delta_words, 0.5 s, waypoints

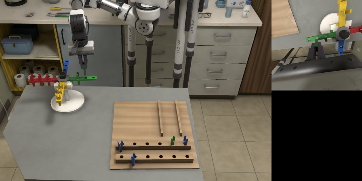R -244 800 1131, 1 100 0, -100 1 -7, 8. Base. Camera 1030, 0 64 76, 100 0 0

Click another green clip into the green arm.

R down 23 tipaway 0 close 2 B501500500
